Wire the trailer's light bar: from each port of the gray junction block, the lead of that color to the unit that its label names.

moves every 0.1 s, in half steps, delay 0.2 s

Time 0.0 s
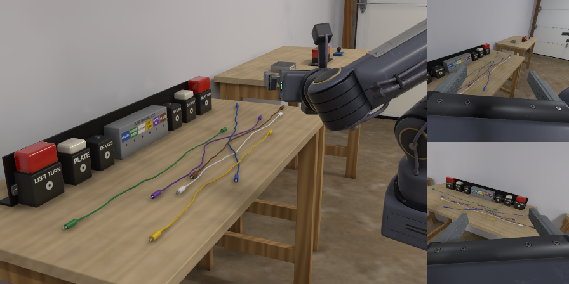C519 R653556628401507516513474596110e689497568 L537552474493507600600504506110e609510421

hold
B503499502
B512497508
B525495516
B538493524
B548490530
B557489536
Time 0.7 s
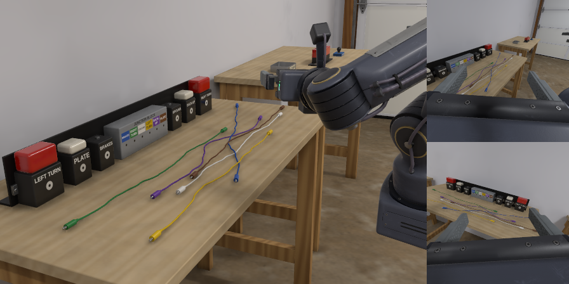C519 R643556636401507512510474596110e681497577 L533552477489507599599505511110e607510427

B561488538
B566488541
B566488541
B564488541
B558489537
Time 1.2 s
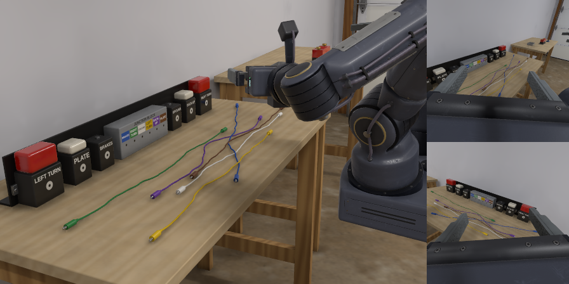C519 R603556660400507498496474596110e649497606 L517551487475507597597505524110e597510448

B551490533
B541492526
B530494519
B517496511
hold
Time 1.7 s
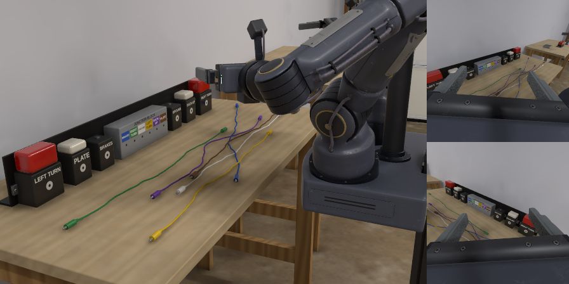C519 R570556674401507487485474595110e623497626 L503552493465507593594504535110e588510463

hold
hold
hold
hold
hold
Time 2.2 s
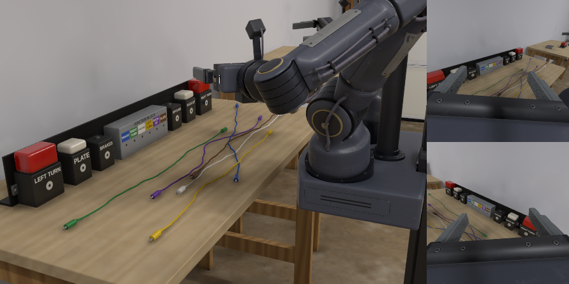C519 R569556674401507486485474595110e621497627 L503552493465507593593504535110e587510463

hold
R500502503498504499500 L488500503500496497500
R497508508496508499500 L472500507496492495500
R495514514492516497500 L448502517493486490500
R492522521488522496500 L425502525490478483500
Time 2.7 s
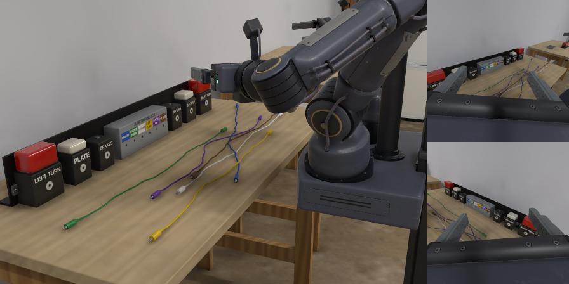C519 R569556675401507489487475596110e621497627 L500552494462509592593503538110e586509464

R493526527485528494500 L408504532491472479500
R492532529483530493500 L402504535493468480500
R492530529483532493500 L402504540495468479500
R494530528485532494497 L405504542498466479493
R494530528483532493500 L410506546500466480500
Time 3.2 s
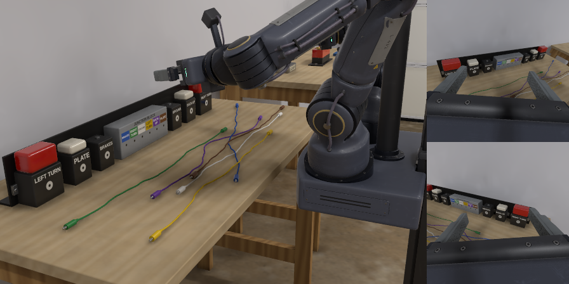C519 R567563682401512512510488599110e621497625 L477553502445523580581492558110e577502472

R494530528483532493490 L416508548503466480485
R494532528483532493500 L419512553505464479500
R494532528483532493488 L426514555507464480491
R496532529483532493500 L436516554509466481500
R497532528483534493493 L443520555509466481493
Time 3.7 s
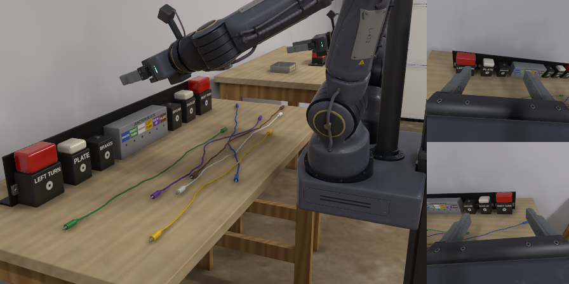C519 R565573690411523539541503591092e621496622 L454556517427534559554475581087e567499476

R497532525485532494500 L452526556510468480500
R497530525485532494492 L459528557511468481493
R499524519488524493500 L471524543508474486500
R501516513491516496500 L486518527505482489500
R501510508494512498500 L491514519506486492500
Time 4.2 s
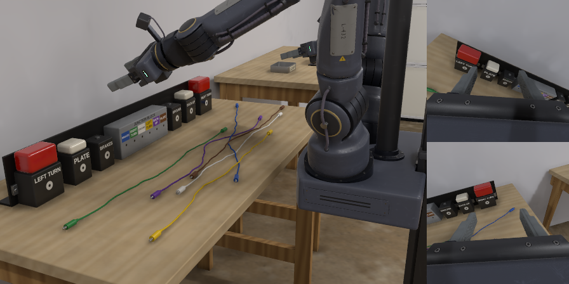C519 R564580696424533556562511578077e621496621 L443562529420542543528463588073e554497483

R501510508494512498500 L491514519505488494500
R500512510494514498493 L492514521505488494493
R500512510492514497500 L492518521506486492500
R500514510492514497500 L495522524505486489500
R501514513492516497500 L497522525504484491500
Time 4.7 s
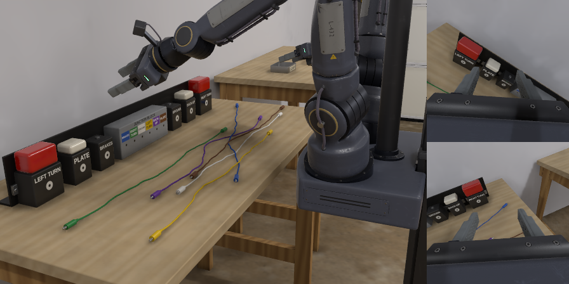C519 R564583699432538562571514569070e621496622 L441567535419546536515457589066e549497488

R501516513492516497493 L495520524504484491493
R499520514491520496500 L496526532507480488500
R499526519486526495500 L499540539509474481500
R499522514488522496500 L501532536505478486500
L503516517
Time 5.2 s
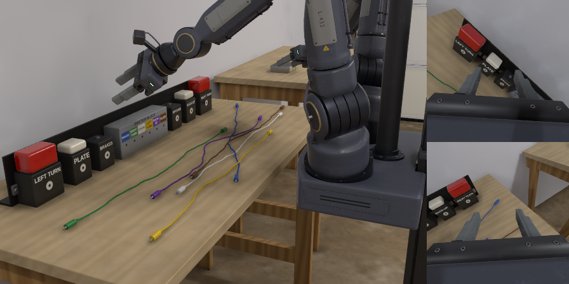C519 R563588703445546569582517555063e621497626 L440574543420554525495452588059e546494511

hold
R504496495500500500500
hold
hold
hold
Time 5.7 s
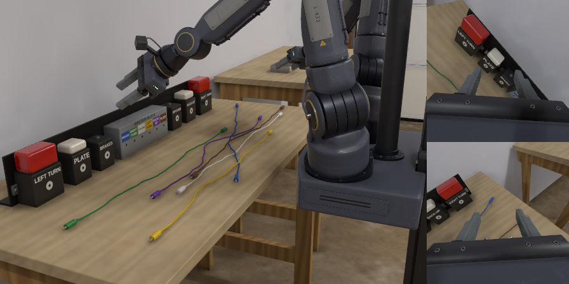C519 R563590704448549570585517550063e621497626 L440577545420556521489452587059e546495518

hold
R501498498
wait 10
R503500500498502499493 L502500501501498498493
R501514506492512497500e460496501 L507520515503488492500
R498526516486524495486e481506523 L514542532506476485487
R496532522486532492500e334488476 L521556545505470479500
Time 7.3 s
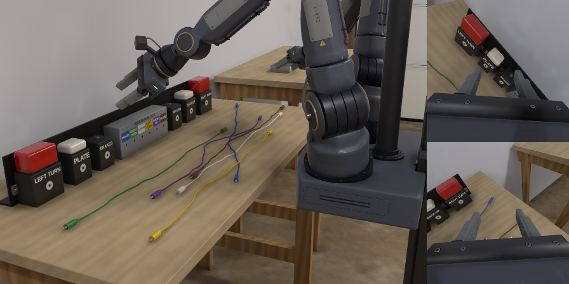C519 R563590704449550570585518549063e621497627 L440577545421557521488451586059e546495522

R496532522485538489492e274492447 L528558543504468478493
R497522528487548483500e235500423 L534558538502468477500
R499502539491558479493e217506400 L541558535502468477493
R501480553497562478500e224516383 L545558533499468477500
R500458562501566478493e254526380 L553558529497468478494
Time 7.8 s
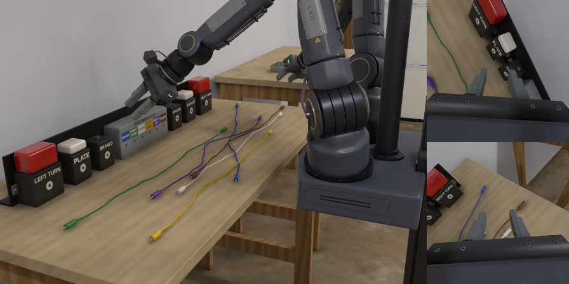C519 R562606705458565564591525534036e603500635 L446592556430571502456454577033e548502546

R496452559501562481500 L559554528495468476500
R491476540497550488495 L564554524492468477497
R501522523486538492500 L571550522489470477500
R503534520483534493500 L576544521487472478500
R500532517483532493500 L577540517484472478500
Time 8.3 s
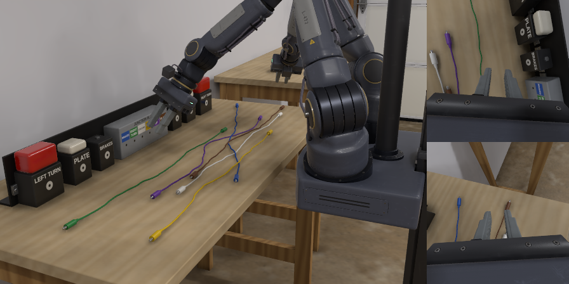C519 R562607714497574567599512491023e566507623 L461607564448583480428469562023e549508558

R498530513483532493500 L579536513484472478500
R499528512485530494500 L577528509483474480500
R497524510486526495500 L572522506481478481500e479516512
R500516507490520497500 L553514502485486487500e481512509
R499510504494512498500e504512525 L536506499489490492500e488508506
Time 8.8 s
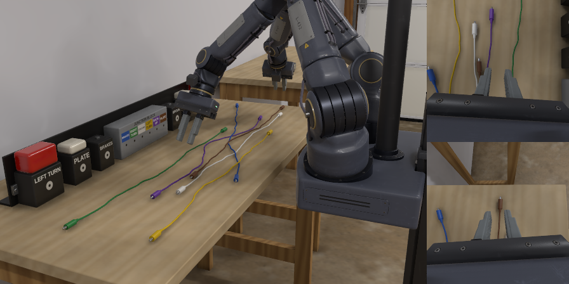C519 R562615719519582553593503462023e560514631 L481616568471585457411492545023e547513562

R500504500498506499500 L520502497
hold
R500496497500500500500
hold
hold
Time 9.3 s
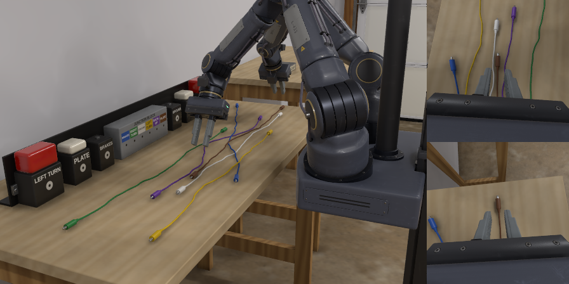C519 R561618720524584548589500455023e561516635 L487617568478583450408500540023e546514563

R502498497
hold
hold
L501498496
R501498498
hold
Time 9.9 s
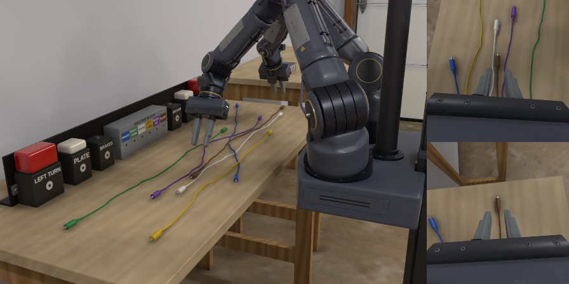C519 R561618720524584548589500455023e561516635 L487617568478584450408500540023e546514563

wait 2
R503506502 L500506493
R507514508 L498514486501498498500e480504497
R510528517500498500500e504516532 L492528477500496497500e463508493
R512538524e510522544 L487538471500496500500e453512493
R514546525500498500500e507526548 L490544470500496500500e454516496
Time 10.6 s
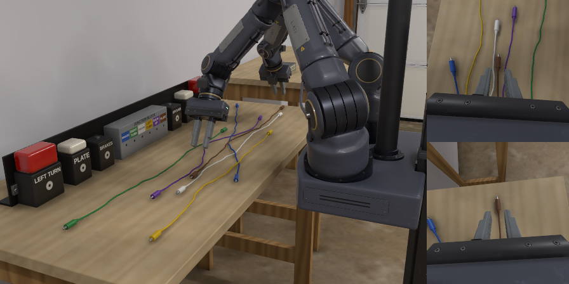C519 R562620722524584548589500455023e561518638 L487619567479584450408500539023e542514562

R512544521e504528542 L493542472500496500500e456516495
R511538515e502526534 L494538478e458516494
R507532510e503522527 L495534484e463516493
R505526506e502518521 L498526489e471514496
R503520502e501514516 L500520493e478510499
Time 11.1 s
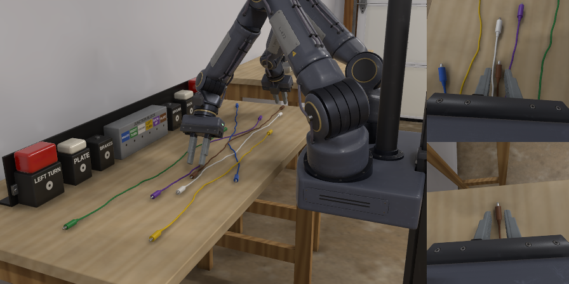C519 R565631728524584548590500456023e562524648 L484630560480583449407500536023e531518561

R503510500 L501512496
R501502498
hold
hold
hold
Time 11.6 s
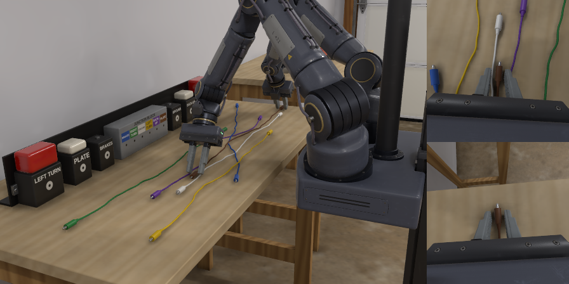C519 R565635729524584548590500456023e562526650 L484634559480584449407500536023e529520561

hold
R501494496
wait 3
R502500497
R502502497
hold
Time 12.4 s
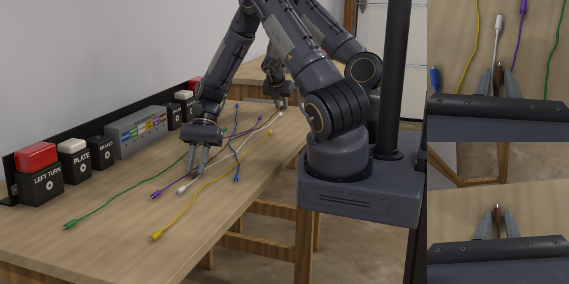C519 R565635728524584548590500456023e562526650 L484634559480584449407500536023e529520561

hold
hold
R501500498e507500508
R501502498e510500510
hold
hold
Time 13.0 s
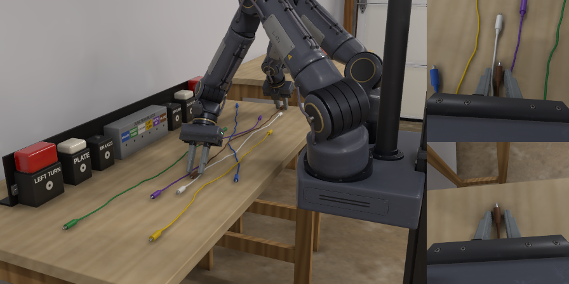C519 R566636728524584548590500456023e563526651 L484634559480584449407500536023e529520561

R501502498500500500477 L501498498500500500477
hold
hold
hold
hold
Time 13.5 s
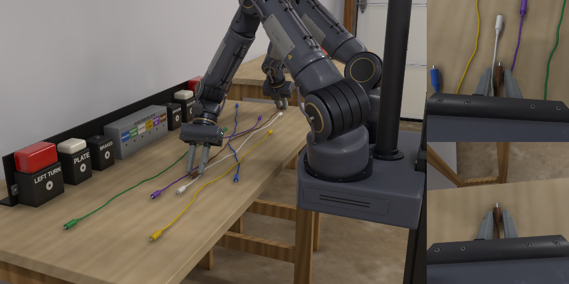C519 R565636728524584549590500456012e564526651 L484634559480583449407501536012e529520561

hold
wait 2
L498488499
L494476501e493488480
L479474509e479494475
L463480517e472506484
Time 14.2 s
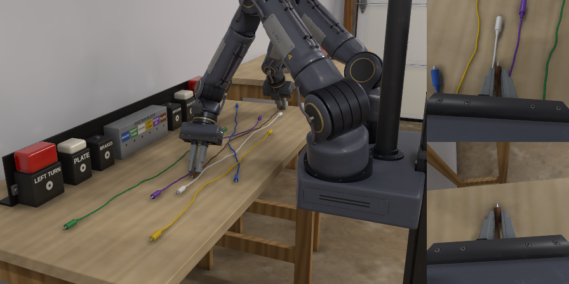C519 R565636728524584549590500456012e564526651 L483632560480584449407500536011e528518559

L450488521e466518495
L449498522e458526494
L456510520
L465518514
L481522509502500501500
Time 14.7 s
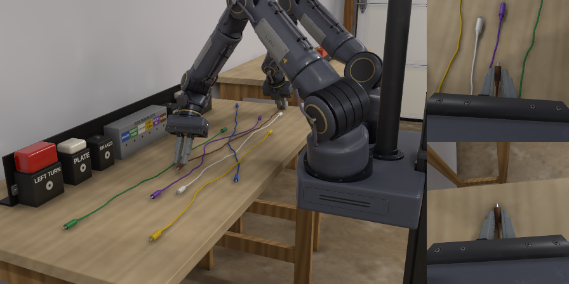C519 R565636728524584549590500456012e564526651 L471630566481583448407501536011e519523557

L493522502502500501510
L500514500502500501508
hold
L502500497500500500500
hold
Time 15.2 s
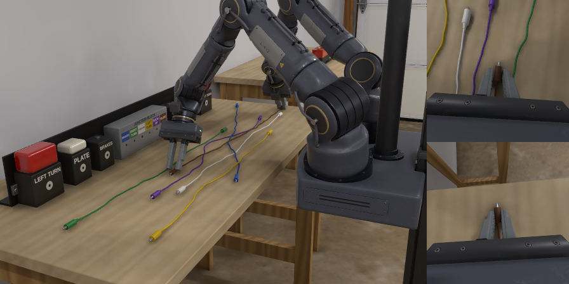C519 R565636728524584549590500456012e564526651 L469634567480584449407500536019e517526558

L501504498
L501510498
hold
hold
L500498500500500500481
hold
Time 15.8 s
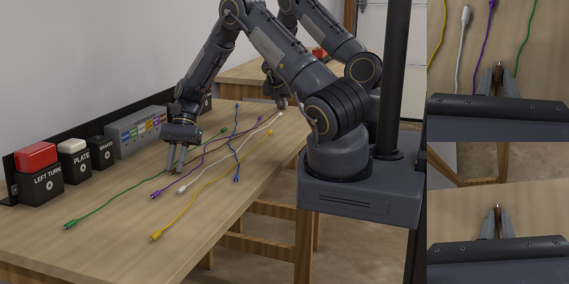C519 R565636728524584549590500456012e564526651 L469636566481584449407500536019e517527559

L501500498
hold
hold
hold
hold
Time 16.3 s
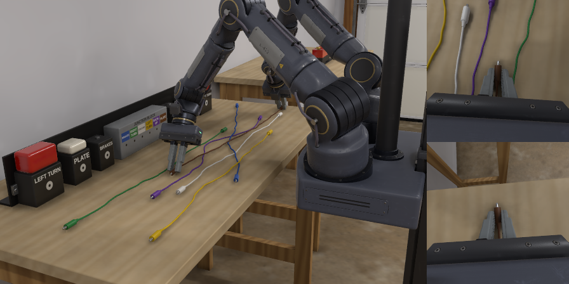C519 R565636728524584549590500456012e564526651 L469636567481584449407500536012e517528559

hold
R497490498500496500500 L498490499500504500500
R488478496500490500500 L494480498500508500500
R472458494500480500500e532468494 L486462499502516501500
R458444489500474500500 L477452498500524500500
R446444483500468500500 L468450499500530500500
R436456476500466500500 L464460498500532500500
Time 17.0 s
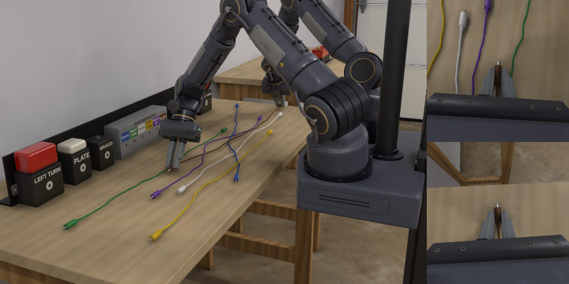C519 R560628728518584551595500468012e569520649 L466629567475584451411500546012e518523556

R425470470500464500500 L464472498502534501500
R422482465500464500500 L467480498500536500500
R418490460500462503500 L466486495500536500500
R416494456500462503500 L464490496500536500500
R415494450500462500500 L464494496502536501500
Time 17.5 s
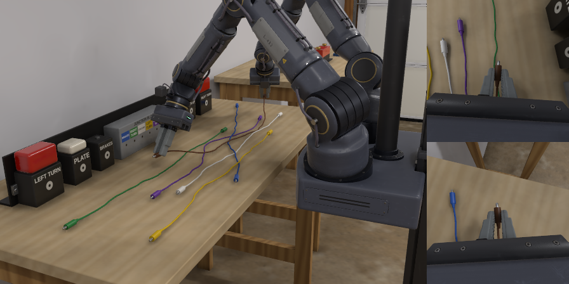C519 R543622721503584554600499496012e572514644 L458622567463584460427501569012e518518549

R414494445500462500500 L465496494502534501500
R416496436500462500500 L461496492502534501500
R416496429500464500500 L463496490500534500500
R416496421500464500500e479498475 L462496487500536500500
R421496418499466502500 L466498485502534501500
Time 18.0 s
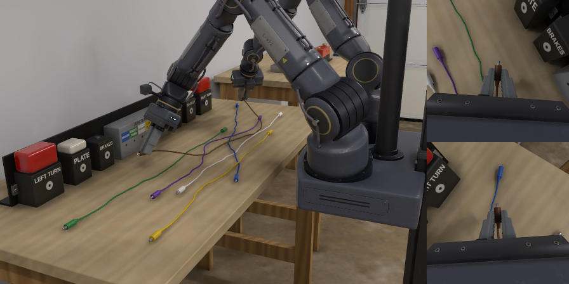C519 R520621707484584551595500530012e569513640 L448621566452584474452500588012e516516542

R425498413499468502500 L466498482502536501500
R428498413500470500500 L465498480499536502500
R430498412500472500500 L468498476499534502500
R431498408500472500500 L467498474500534500500
R437496407499472502500 L467498471502534501500
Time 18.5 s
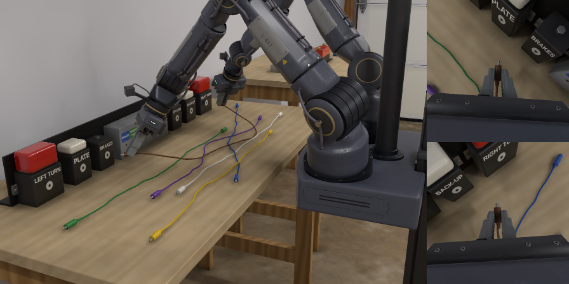C519 R500620686470584544582500557012e564513634 L438621562446584490483501599012e512515532

R438498408499474502500 L468498469502534501500
R438498405500474500500 L471500469500536500500
R436498404502474501500e471510469 L471500469500536500500
R438500405500474500500e471512472 L473502473500536500500
R439502411500474500500 L475506477500534500500
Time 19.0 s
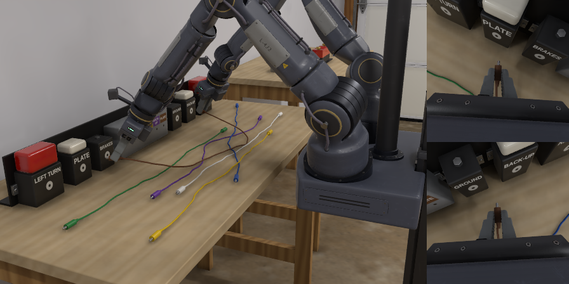C519 R481620659459584535565500576012e558514627 L429621554446584509517500598012e506516516

R443512426499474502500 L473514483500532500500
R452524447499474502500 L475522490500526500500
R467528474499480502500 L481524496502518501500
R481524491499486502500 L490520500502512501500
R494514501 L496510502
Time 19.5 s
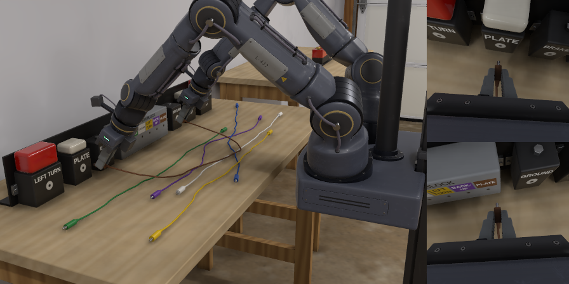C519 R467624643453584525547500588012e551520625 L422625550450584522540500592012e499525501

R502504501500498500500
hold
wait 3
R503498502 L505496504
R503500502
R503500502
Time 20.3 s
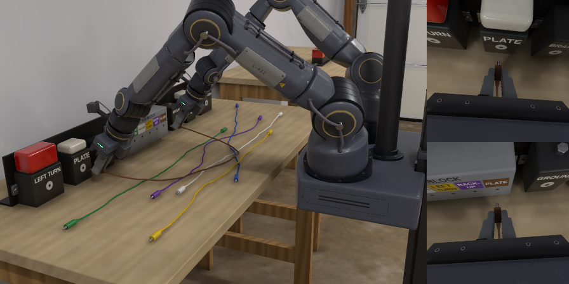C519 R466627643451584523544500590012e550521626 L421627550451584524543499590012e497527499

hold
hold
hold
R498498503 L498498503
R491498506 L492498507
R483500510 L483500510
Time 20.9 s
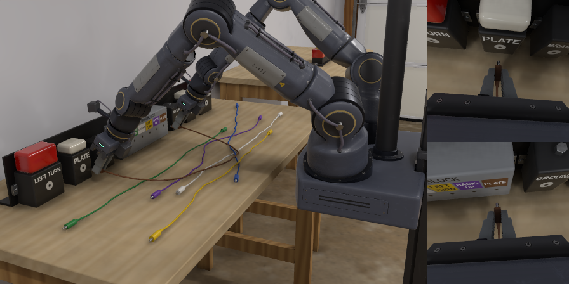C519 R466627643451584523544500590012e550522626 L421627551451584524543499590012e497527500

R478500513 L479500512
R478498513 L477498511
R483496510 L483496510
R487498508 L488498506
R489498505 L491498506
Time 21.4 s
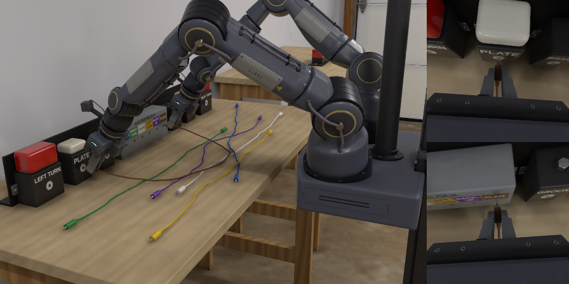C519 R460627646452584523544500590012e548525630 L415627553451584524543499590012e494531500

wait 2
L498498503
hold
R495498504
R492498504 L494498505
R488500506 L490498507
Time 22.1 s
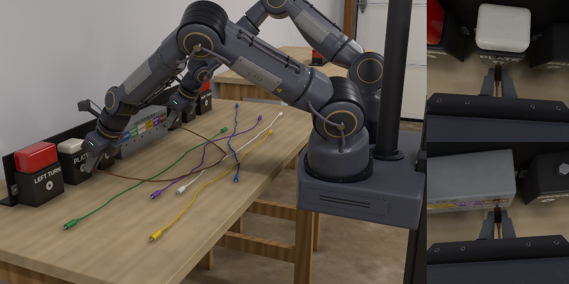C519 R459627647452585523544500590012e548527631 L414627554451584524543500590012e494532500

R484498508 L487498508
R481498509 L484498508
R480498510 L483496510500502503500
R480498510 L484496508
L487496508
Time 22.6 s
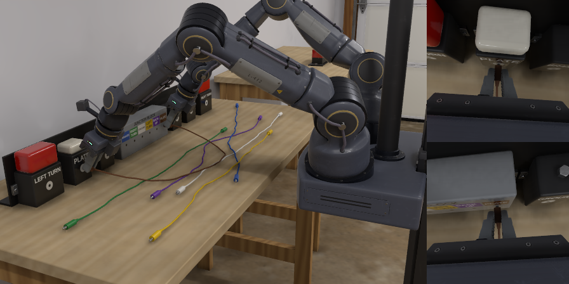C519 R458627647453585523544500590012e547529633 L413627554452584524544500590012e492534501

R484498508 L490496507
R492498504 L496498505
R502500501 L504498501
R503500500 L506498499
R503500500 L508498499
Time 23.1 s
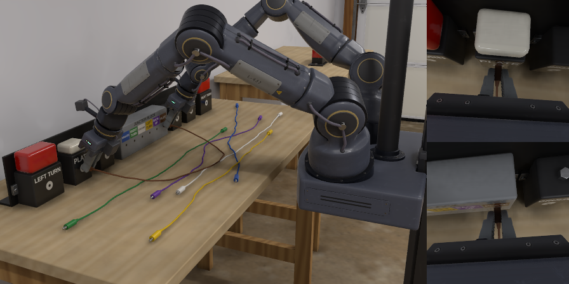C519 R458627647453585523544500590012e547528632 L413627554451584524544500590012e493533501

R503498500502500501500
hold
hold
R502498501 L504498501
R500498500500500500511 L502500501498500499511
